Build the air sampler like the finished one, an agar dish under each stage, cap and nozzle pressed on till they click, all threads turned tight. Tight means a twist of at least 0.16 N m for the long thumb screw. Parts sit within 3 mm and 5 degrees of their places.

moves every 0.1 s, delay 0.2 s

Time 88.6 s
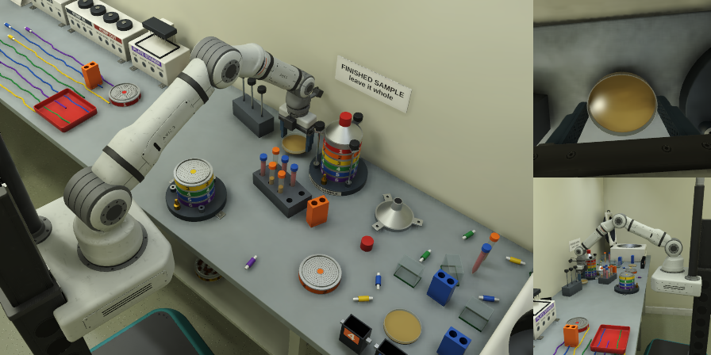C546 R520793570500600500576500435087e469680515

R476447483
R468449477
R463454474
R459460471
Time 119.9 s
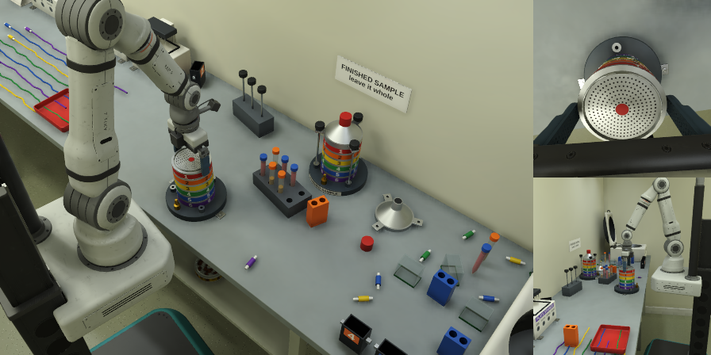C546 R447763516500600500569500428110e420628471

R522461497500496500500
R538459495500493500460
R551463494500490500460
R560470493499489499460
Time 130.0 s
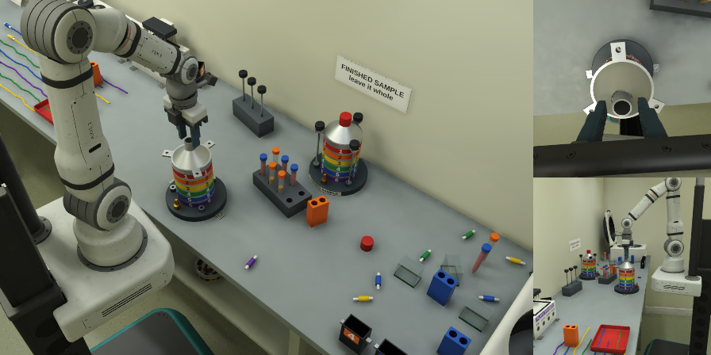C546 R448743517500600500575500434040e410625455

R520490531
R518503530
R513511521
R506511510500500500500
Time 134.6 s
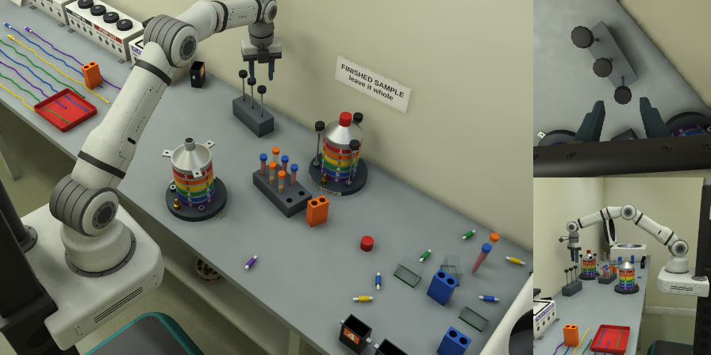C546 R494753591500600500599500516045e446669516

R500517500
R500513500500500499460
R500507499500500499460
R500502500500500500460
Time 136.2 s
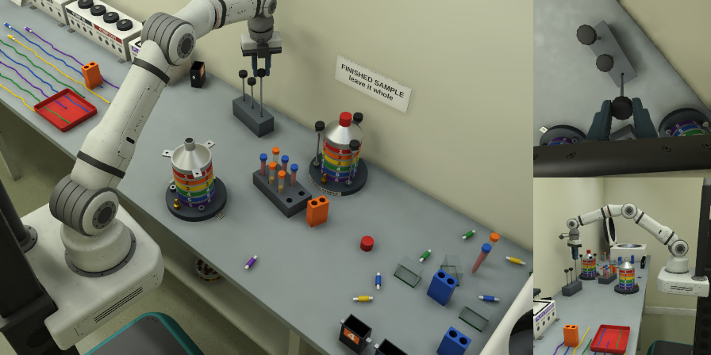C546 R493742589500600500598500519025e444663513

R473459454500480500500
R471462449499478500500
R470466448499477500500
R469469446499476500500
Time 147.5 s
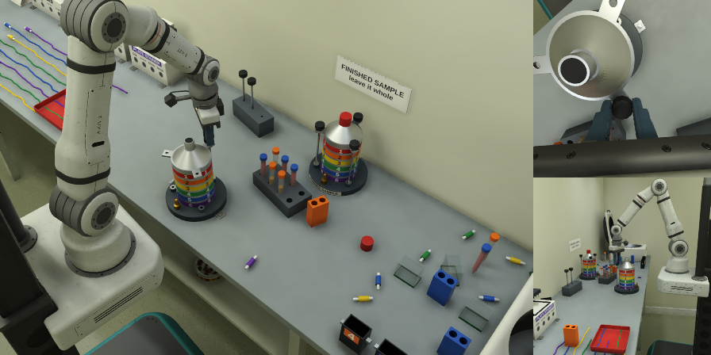C546 R459756529500600500487500599025e421631475

R500500499500560500500
R500500499500560500500
R500500499500560500500
R500500499500559500500
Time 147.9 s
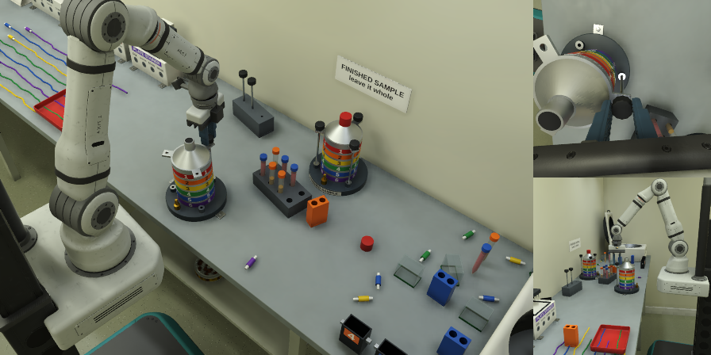C546 R459756529500600500565500576025e421631475

R500500499500559500500
R500500499500560500500
R500500499500560500500
R500500499500560500500
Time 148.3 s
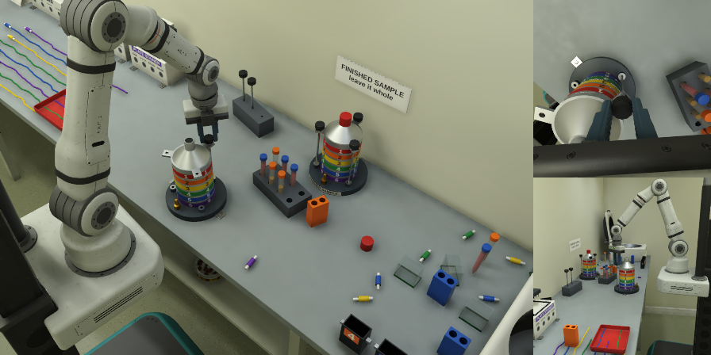C546 R459756529500600500600500503025e421631475

R500500499500559500500
R500500499500559500500
R500500499500559500500
R500500499500560500500
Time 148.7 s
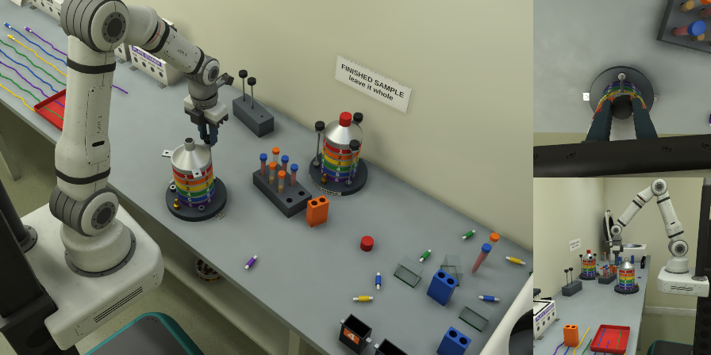C546 R459756529500600499569499427025e421631475

R500500499500560500500
R500500499500560500500
R500500499500559500500
R500500499500559500500
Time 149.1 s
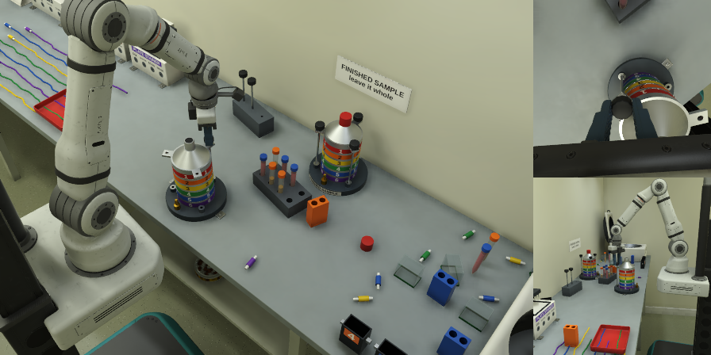C546 R459756529500600499492499400025e421631475

R500500499501560500500
R500500500501560500500
R500500500500560500500
R500500500500559500500
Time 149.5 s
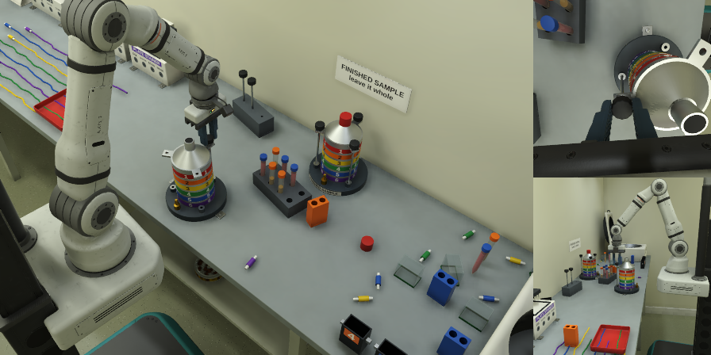C546 R459756529500600500420500440025e421631475

R500500500500559500500
R500500500500556500500
R500500500500536500500
R500500500500515500500
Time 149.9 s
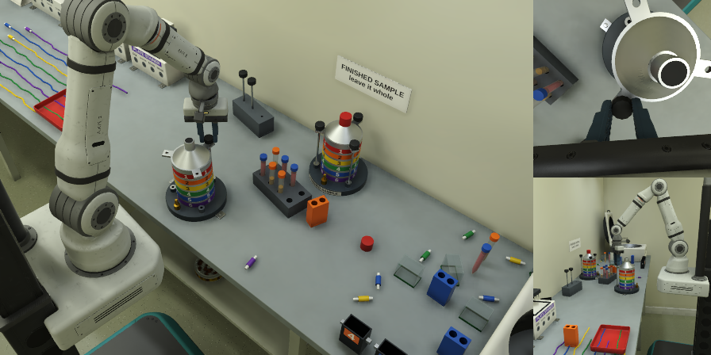C546 R459756529500600500402500518025e421631475

hold
hold
R500500500500500500510
R500500500500500500509
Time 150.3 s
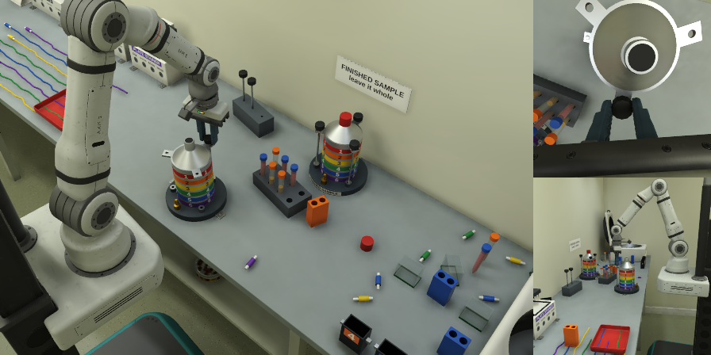C546 R459756529500600500408500540025e421631475

hold
hold
R500500500500496500500
R500499500500477500500
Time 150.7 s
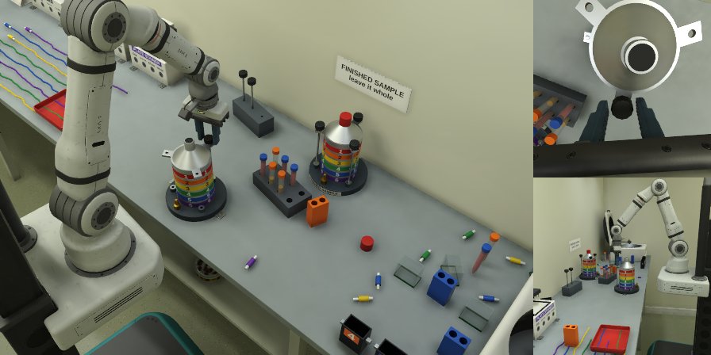C546 R459756529500600500408500540034e421631475

R500498499500455500500
R500499499500443500500
R500500500500441500500
R500500500500441500500
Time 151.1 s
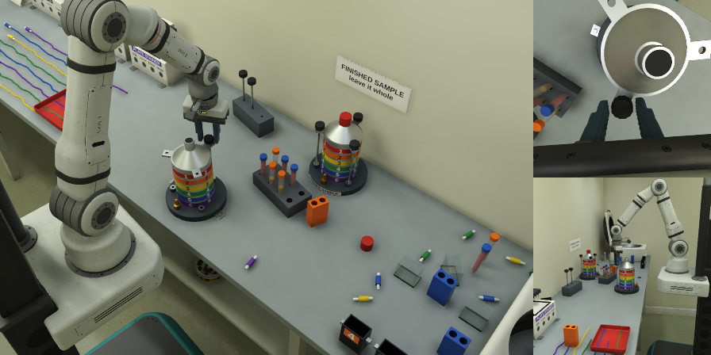C546 R459755529500600500400500499034e421631475

R500499500500440500500
R500499500500440500500
R500500500500440500500
R500500500500441500500
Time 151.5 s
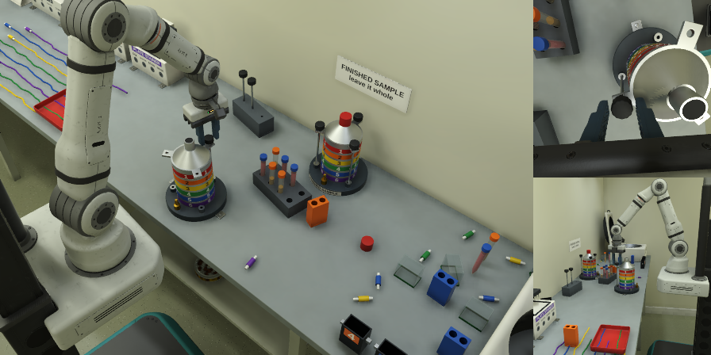C546 R459755529500600499434499425034e421631475

R500500500500441500500
R500500500500441500500
R500500500500440500500
R500500500500440500500
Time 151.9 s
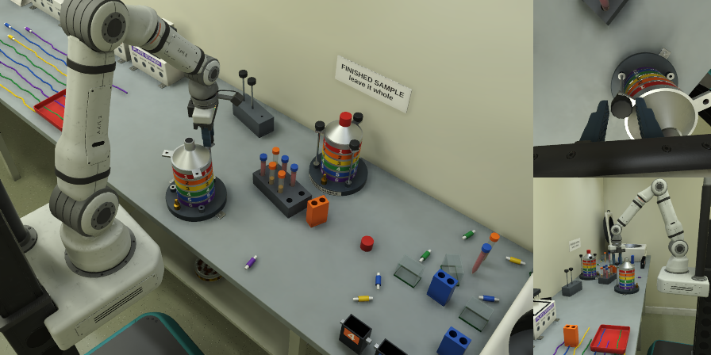C546 R459755529500600499511499401034e421631475

R500500500500441500500
R500500500500441500500
R500500500500440500500
R500500499500440500500
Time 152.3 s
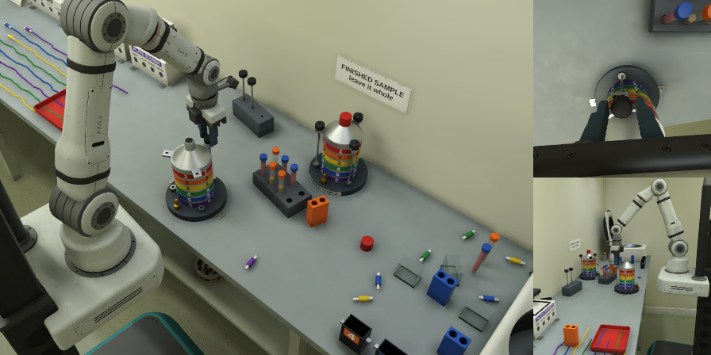C546 R459756529500600499581500442034e421631475

R500500499500441499500
R500499500500441499500
R499499500500441500500
R500500500500440500500
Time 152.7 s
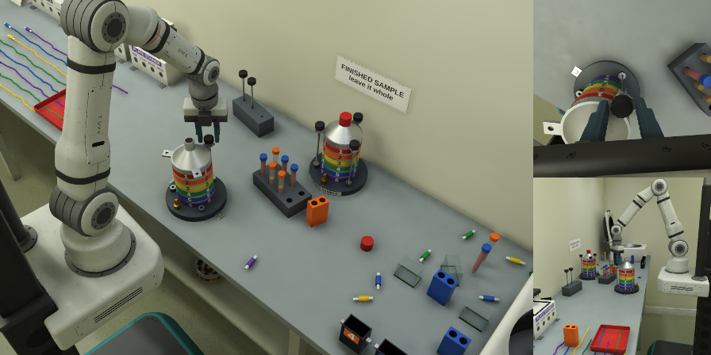C546 R459756529500600500598500521034e421631475

R500500500500440500500
R500500500500441500500
R500500500500441500500
R500500500500440500500
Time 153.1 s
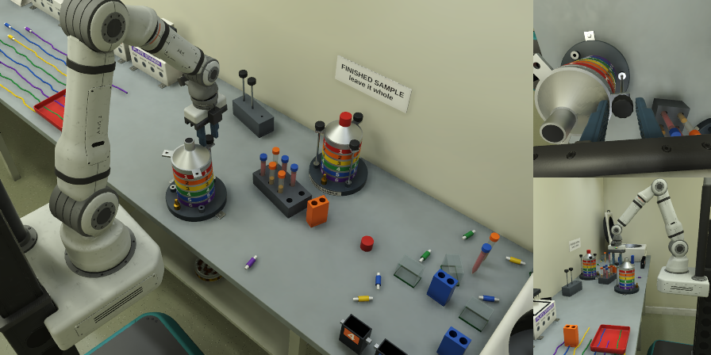C546 R459756529500600500549500587034e421631475

R500500500500440500500
R500499500500441500500
R500500500501445500484
R500500500501464500500
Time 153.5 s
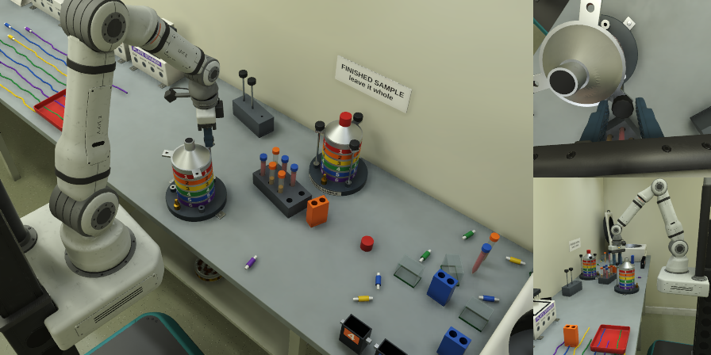C546 R459756529500600500468500595034e421631475

R500500500500485499500
hold
R500499500500500500500
hold
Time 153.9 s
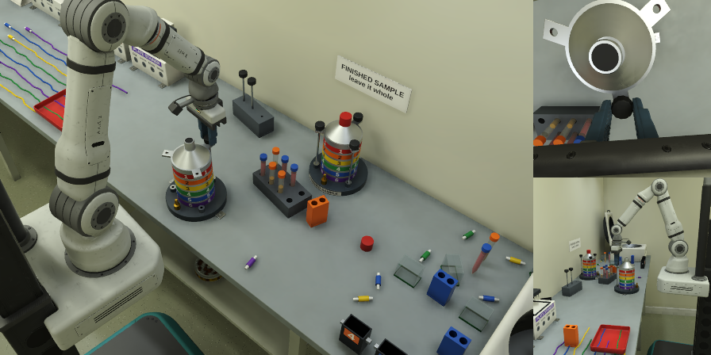C546 R459756529500600500432500573025e421631475

R500499500500504500500
R500499500500523500490
R500500500500545500500
R500500500500557500500
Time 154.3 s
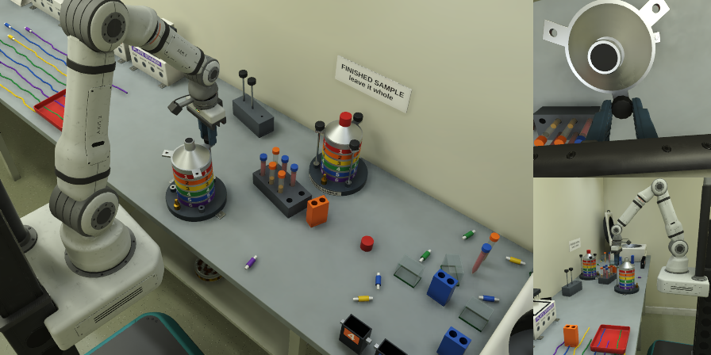C546 R459756529500600500441500581025e421631475

R500500499500559500500
R500500499500559500500
R500500499500560500500
R500500499500560500500
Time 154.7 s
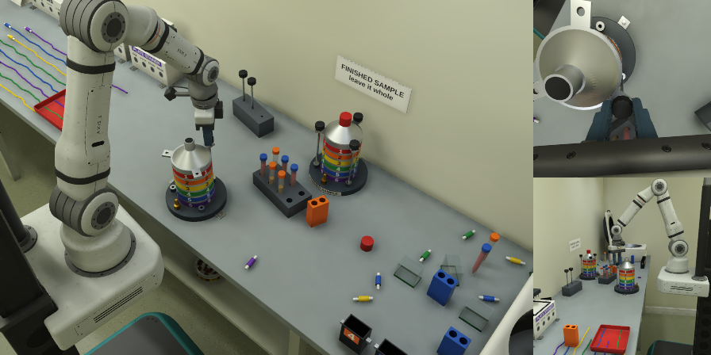C546 R459756529500600500518500598025e421631475

R500500499500559500500
R500500499500559500500
R500500499500560500500
R500500499500560500500
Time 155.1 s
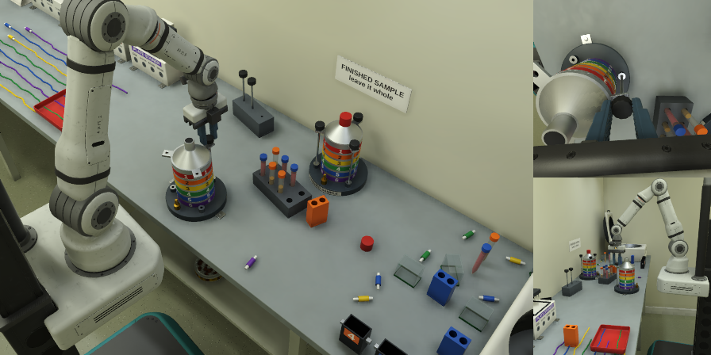C546 R459756529501600499585500553025e421631475

R500500499500559500500
R500500499500559500500
R500500499501560500500
R500500499501560500500
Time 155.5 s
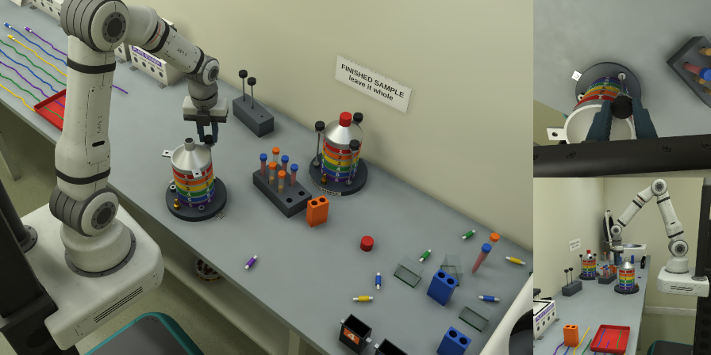C546 R459756529500600499596499472025e421631475

R500500499500560500500
R500500499500559501500
R499500499500559501500
R499500499500559501500
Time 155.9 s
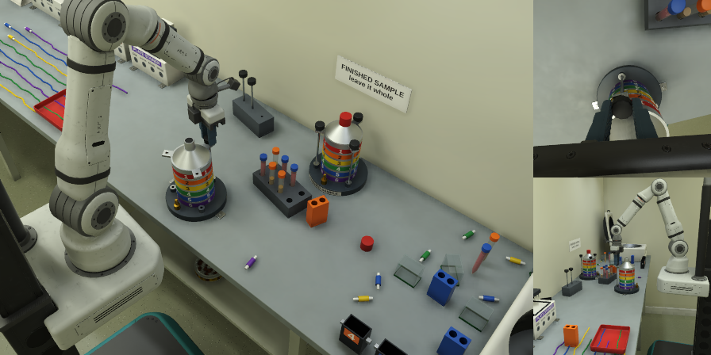C546 R459756529500600499543499410025e421631475

R499500499500560500500
R499500499500560500500
R499500499500560501500
R499500499501559501500
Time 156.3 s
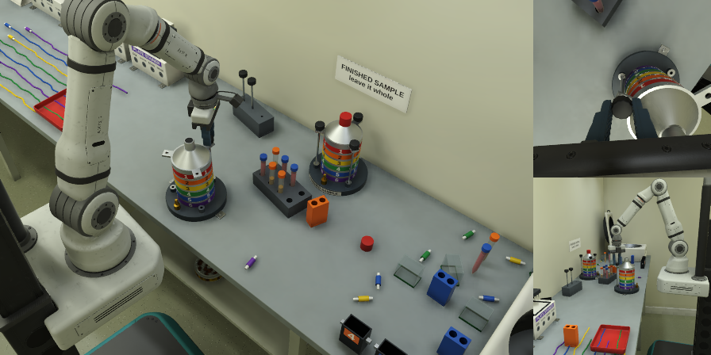C546 R459756529500600499462499408025e421631475

R499500500501559500500
R500500500500560500500
R500500500500560500500
R500500500500559500500
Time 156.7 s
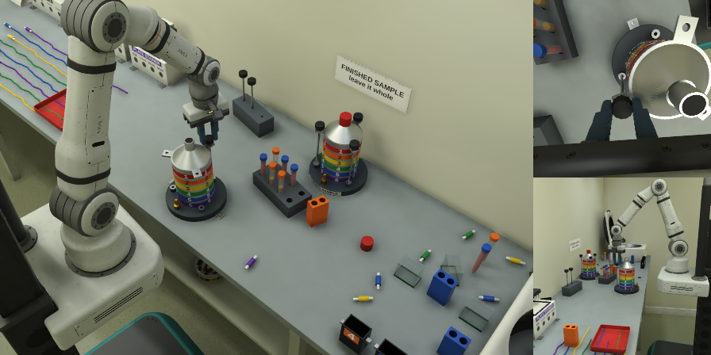C546 R459756529500600500406500467025e421631475

R500500500500555500500
R500500500500536500500
R500500500500515500500
hold
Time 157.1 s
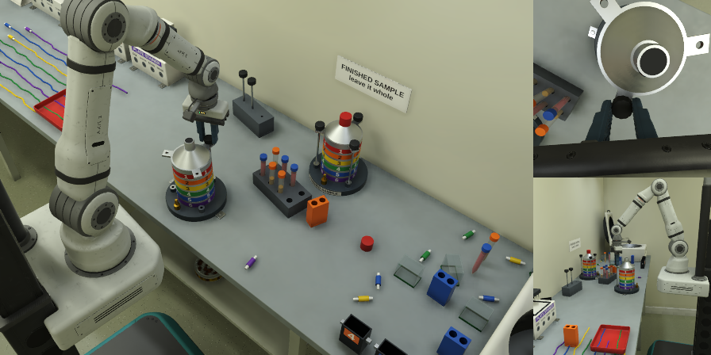C546 R459756529500600500407500537025e421631475

hold
R500500500500500500510
R500500500500500500509
hold
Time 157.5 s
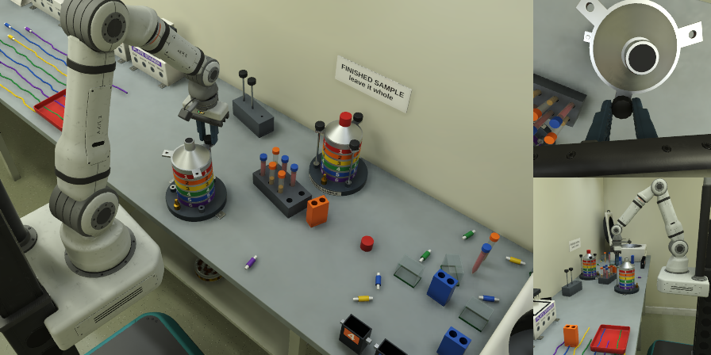C546 R459756529500600500408500539029e421631475

hold
R500500500500496500500
R500499499500477500500
R500498499500456500500
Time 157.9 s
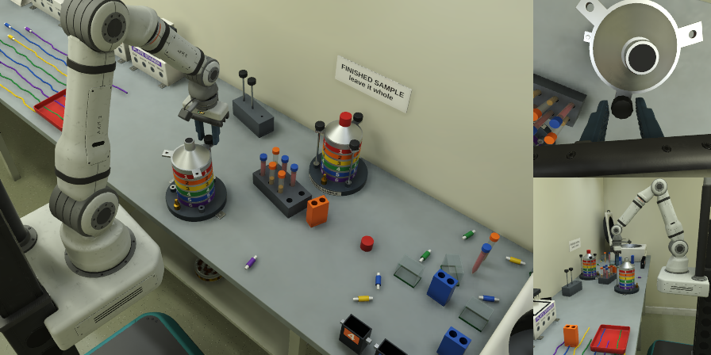C546 R459756529500600500407500537034e421631475

R500498500500443500500
R500499500500441500500
R500500500500441500500
R500500500500441500500
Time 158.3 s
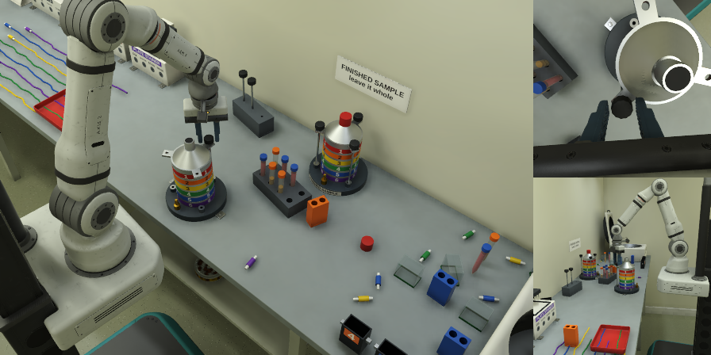C546 R459755529500600500405500468034e421631475

R500500500500440500500
R500500500500440500500
R500500500500440500500
R500500500500441500500
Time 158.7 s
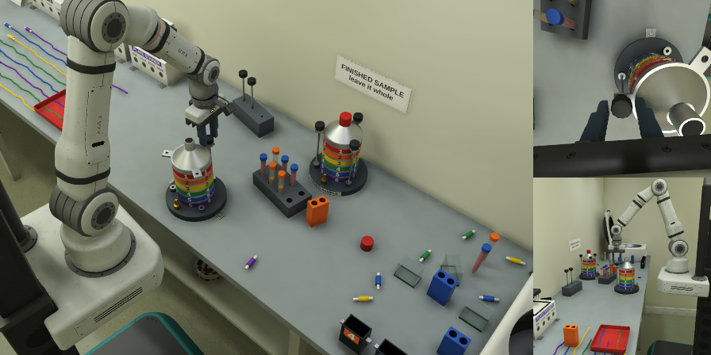C546 R459756529500600500460500408034e421631475

R500500500500441500500
R500500500500441500500
R500500500500440499500
R500500500500440499500
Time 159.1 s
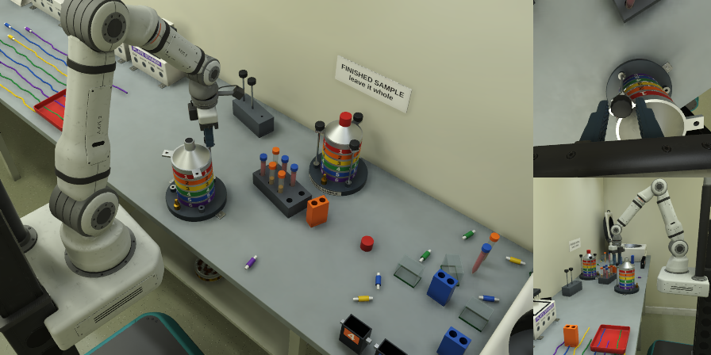C546 R459756529500600499541500409034e421631475

R499500499500441500500
R500499499500441500500
R500499500500441500500
R500500500500441500500
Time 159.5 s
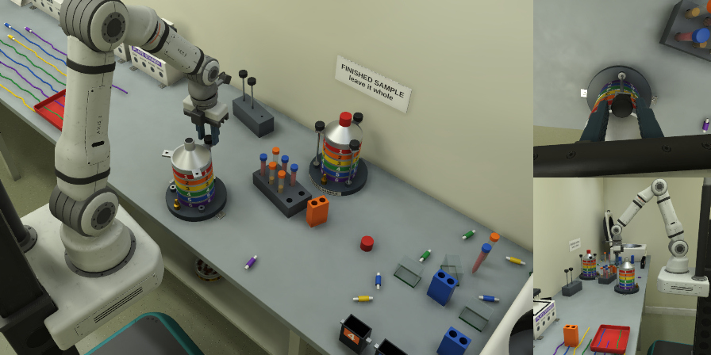C546 R459756529500600500595500470034e421631475

R500500500500441500500
R500500500500440499500
R500500500500440499500
R500500500500440500500
